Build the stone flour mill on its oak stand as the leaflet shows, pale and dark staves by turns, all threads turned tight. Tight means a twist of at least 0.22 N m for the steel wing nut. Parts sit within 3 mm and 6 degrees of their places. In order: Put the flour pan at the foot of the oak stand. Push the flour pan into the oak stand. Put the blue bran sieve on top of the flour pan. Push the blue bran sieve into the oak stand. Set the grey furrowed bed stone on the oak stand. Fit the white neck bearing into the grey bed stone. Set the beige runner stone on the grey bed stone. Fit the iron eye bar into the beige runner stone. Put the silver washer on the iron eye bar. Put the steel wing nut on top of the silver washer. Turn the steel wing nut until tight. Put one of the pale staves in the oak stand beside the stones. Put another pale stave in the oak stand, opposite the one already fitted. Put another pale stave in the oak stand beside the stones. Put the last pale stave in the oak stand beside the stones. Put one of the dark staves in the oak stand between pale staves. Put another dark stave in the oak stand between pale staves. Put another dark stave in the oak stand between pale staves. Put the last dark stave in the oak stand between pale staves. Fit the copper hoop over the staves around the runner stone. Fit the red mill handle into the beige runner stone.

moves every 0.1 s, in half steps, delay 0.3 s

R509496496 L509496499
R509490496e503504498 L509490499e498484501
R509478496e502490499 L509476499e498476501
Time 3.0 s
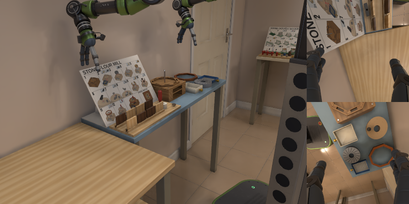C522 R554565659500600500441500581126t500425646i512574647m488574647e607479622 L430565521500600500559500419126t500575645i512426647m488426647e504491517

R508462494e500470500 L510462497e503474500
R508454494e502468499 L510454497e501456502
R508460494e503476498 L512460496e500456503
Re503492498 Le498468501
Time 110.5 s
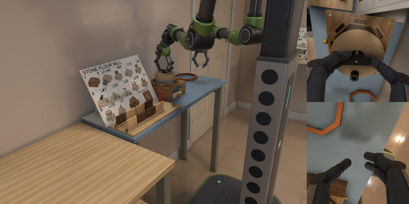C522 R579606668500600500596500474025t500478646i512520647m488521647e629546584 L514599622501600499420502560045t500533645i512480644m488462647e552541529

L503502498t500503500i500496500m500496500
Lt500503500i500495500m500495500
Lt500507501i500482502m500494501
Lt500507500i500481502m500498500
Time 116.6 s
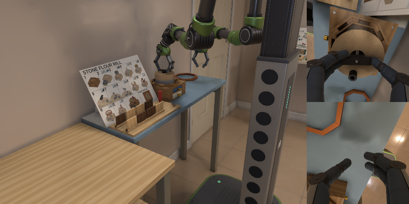C522 R579606668500600500596500474025t500478646i512520647m488521647e629547584 L514599622502600498413502549047t500534645i512476645m488462647e552541531

hold
L503496498
hold
L503498498502508499500
L503502498502516499500
L503506498502520499500
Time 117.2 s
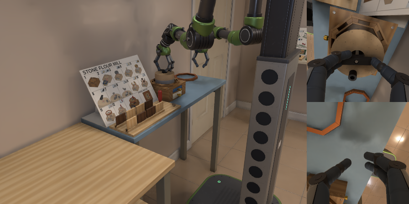C522 R579606668500600500596500474025t500478646i512520647m488521647e629547584 L514599622502600498413502549045t500533645i512480644m488462647e552541531

L503508498500520500500
L503506498500514500500
L503506498t500488498m500515498
L503508498500504500500t500496500m500505500
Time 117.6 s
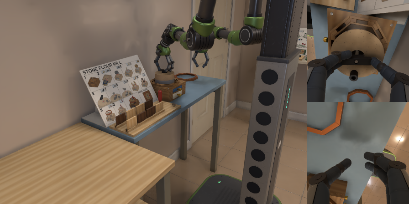C522 R579606668500600500596500474025t500478646i512520647m488521647e629546584 L514599622502600499418502557045t500533645i512480644m488462647e552541530

Lt500501500i500499500m500499500
Lt500502500i500497500m500498500
L502500496t500503500i500496500m500497500
Lt500503500i500495500m500495500
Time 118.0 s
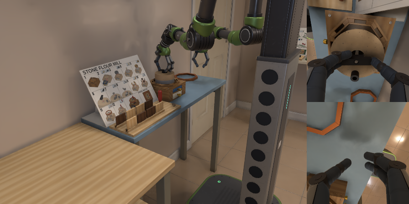C522 R579606668500600500596500474025t500478646i512520647m488521647e629547584 L515600622501600498420502560047t500535645i512480644m488462647e552541530

Lt500508500i500481502m500494500
Lm500498500
Lt500503500m500502499
hold
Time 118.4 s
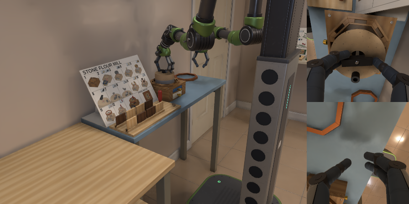C522 R579606668500600500596500474025t500478646i512520647m488521647e629547584 L515600622501600498420502560058t500539645i512472645m488457647e552541529

Lm500502500
hold
hold
L502470499500498500500
L505448507500492500500
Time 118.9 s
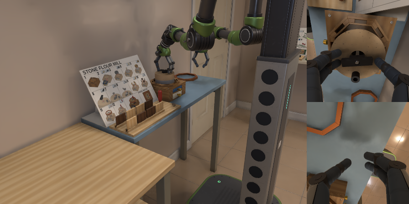C522 R579606668500600500596500474025t500478646i512520647m488521647e629547584 L515600622501600498420502560066t500543645i512460646m488459646e552541529

L514444534501468502500
L525462563501442502500
L533484584502422503500
L534502586502420503500
L525526563502440503500
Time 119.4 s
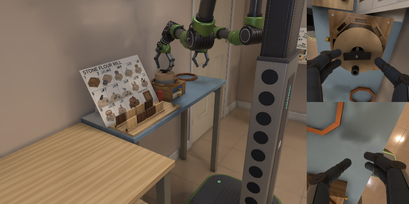C522 R579606668500600500596500474025t500478646i512520647m488521647e629547584 L516593625501600499415502553066t500543645i512459646m488459647e552539535

L514548534
L506562508
L501560494
L502542489
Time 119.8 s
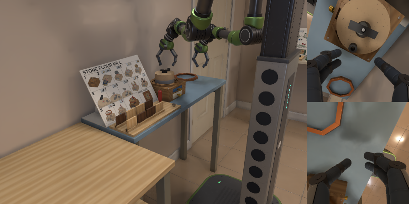C522 R579606669500600500596500474025t500478646i512520647m488521647e629547584 L521595638500600500401500515066t500543645i512459646m488459647e552531551

L504522485
hold
hold
hold
